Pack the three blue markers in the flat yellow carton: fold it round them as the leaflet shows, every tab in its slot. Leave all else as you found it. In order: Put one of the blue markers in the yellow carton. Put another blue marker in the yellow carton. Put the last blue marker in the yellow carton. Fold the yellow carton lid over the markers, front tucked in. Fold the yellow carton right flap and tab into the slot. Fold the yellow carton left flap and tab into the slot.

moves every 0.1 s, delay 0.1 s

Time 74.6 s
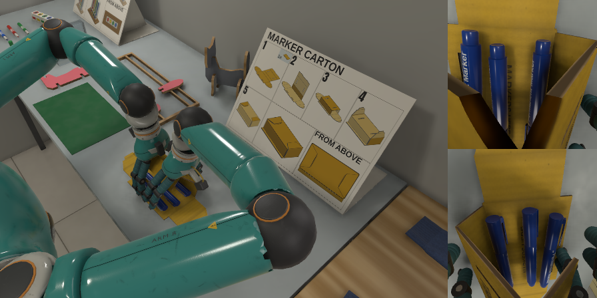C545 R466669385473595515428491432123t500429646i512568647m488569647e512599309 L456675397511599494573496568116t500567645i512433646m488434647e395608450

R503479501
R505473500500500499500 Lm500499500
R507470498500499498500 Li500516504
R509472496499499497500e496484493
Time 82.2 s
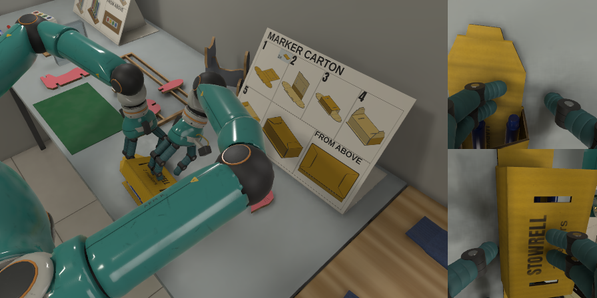C545 R461666394453584473437447444047t500467646i512531646m488531646e503605337 L445675414507599490576501565041t500530646i512477645m488466648e378609458

R492500494501502499500 Li500466504m500502500
R493501494504501495500i500501500 Li500467503m500504499
R494501495505501492500t500501500 Lm500505499
R495502496505501492500
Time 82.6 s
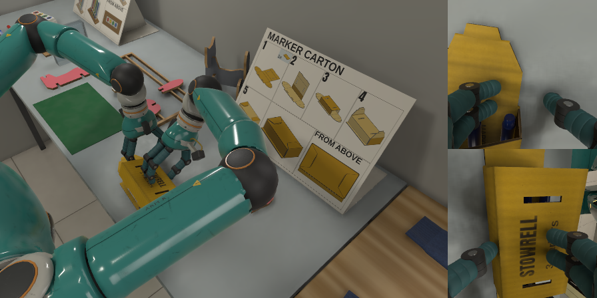C545 R458666391453585475435448445048t500467646i512531647m488531646e504604334 L445675414506599490576502565044t500530646i512470646m488468648e378609458

R497501498504500495500
Li500479503m500502500
Li500480503
Li500481504
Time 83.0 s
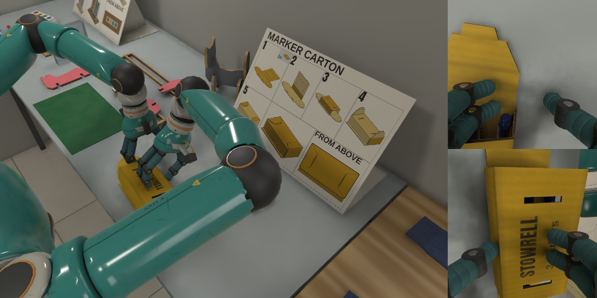C545 R456666390460589480430456443048t500467646i512532646m488531646e504601332 L445675414506599490576502565044t500530646i512466646m488471647e378609458

Li500483504
Li500483504
Li500484504
L497512499i500485504
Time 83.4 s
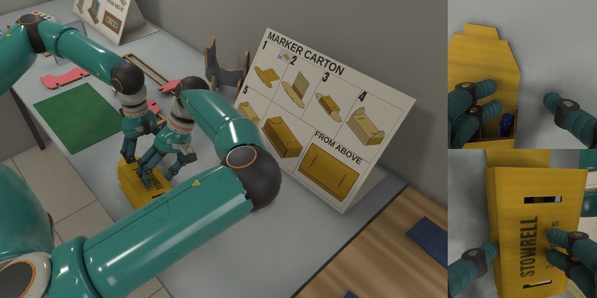C545 R456666390460589480430456443048t500467646i512532646m488531646e504601332 L444675413505599490576503565043t500530646i512467647m488472647e378609458

L497509499i500486503
L497504499i500486503
Ri500500501 L496498500i500487502
L494493499i500489502
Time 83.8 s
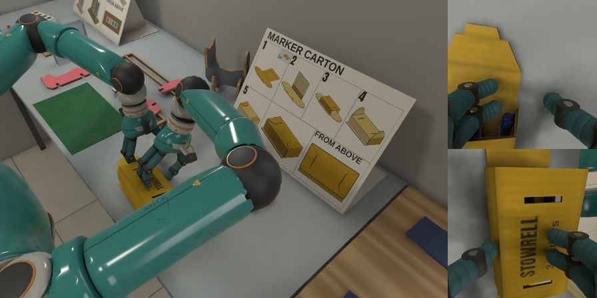C545 R456666390460589479431456443048t500467646i512532646m488531646e504601332 L444674413505599490576503565043t500530646i512467649m488472647e378608458

L491491497501502498500i500500499e492491500
L487494493500505499500i500512497
L484498489500506500500i500514497
L485503488500506500500i500511497
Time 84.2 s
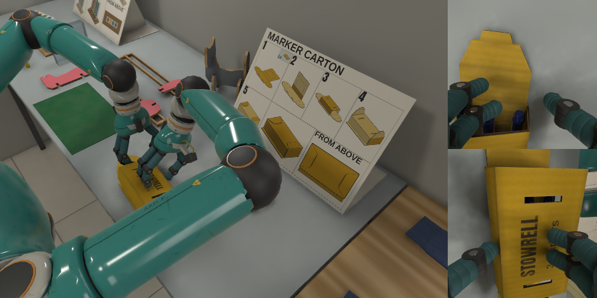C545 R456666390460589480431456443047t500467646i512532647m488531646e504601332 L440671412506599490578501562046t500530646i512461649m488472647e375606458

Ri500500499 L490507490500504500500
L495510492500502500500i500503499
Ri500499499 L499511496
L500511499
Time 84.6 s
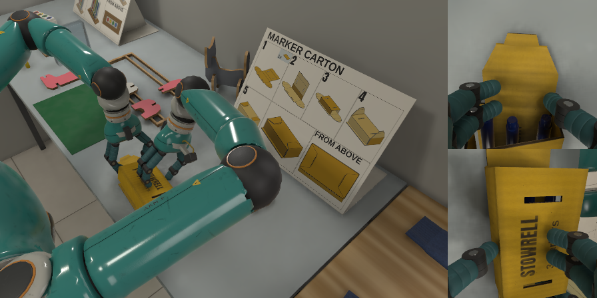C545 R456666390460589480431456443048t500467646i512532647m488531646e504601332 L436674407506599490582501557041t500530646i512471647m488472647e374607459

L500511500
L500513500
hold
Lt500500501i500502502
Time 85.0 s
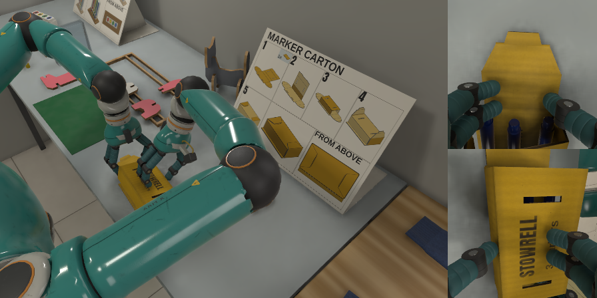C545 R456666390460589480430456443047t500467646i512532646m488531646e504601332 L436675407506599491582500557040t500529645i512471645m488472647e374608459

Ri500500501 Li500503503
hold
R500501501
R499502500 Li500503503
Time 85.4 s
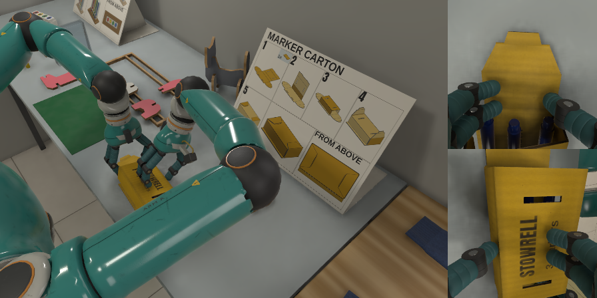C545 R456666390460589480430456443047t500467646i512532647m488531646e504601332 L436675407506599491582501557040t500529645i512471646m488472647e374608458

R498504499
R499505499 Lt500499501
R500505500t500500499
R500506500 Li500503502
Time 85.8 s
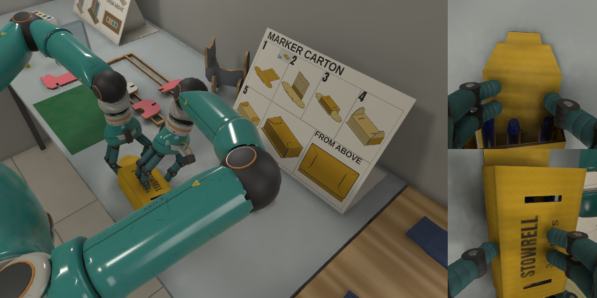C545 R456667389460589480430456443048t500467646i512532647m488531646e504601332 L436675407505599491582501557040t500530646i512472646m488472647e375608458

R500506500
R500506501i500499499 Lt500499500
R501505501i500498499 Li500504502
hold
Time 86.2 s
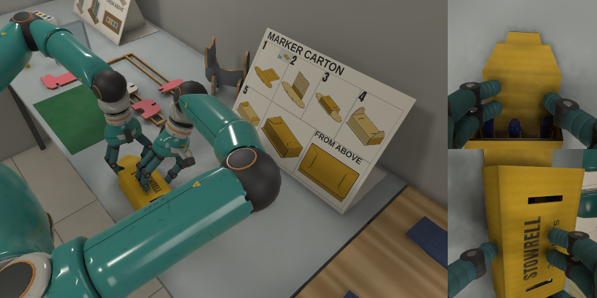C545 R455669389460589480430456443049t500467645i512533647m488531646e505602333 L436675407505599491582501557040t500529646i512471646m488472647e375608458

Rm500499500
Rt500504500i500495500m500496500
Rt500505500 Lt500498500
hold
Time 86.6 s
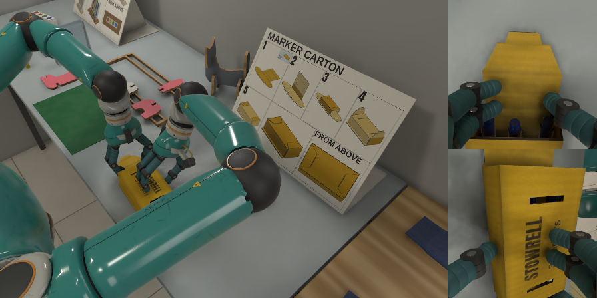C545 R455669389460589479431456443048t500467645i512534647m488531646e505603333 L436675407505599491582501557040t500530646i512472647m488472647e375608458

R502503501i500494499m500496499
R502503502t500505499
R503503502t500504499
R503503502t500502500i500495500m500498500
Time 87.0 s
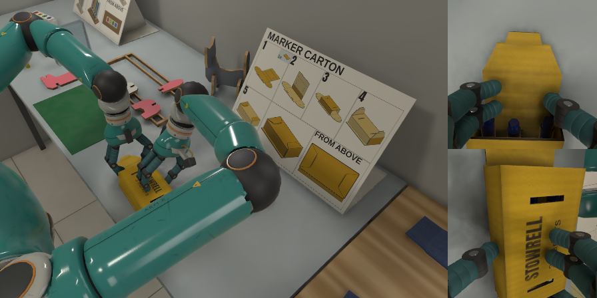C545 R456669389460589479431456443047t500468645i512534647m488530646e505603333 L436675407505599491582501557040t500529646i512472647m488472647e375608458

Rt500501500i500496500
Rm500499500 L500512501
Rt500500501i500497500 L500508501t500497500i500504502
L500501501
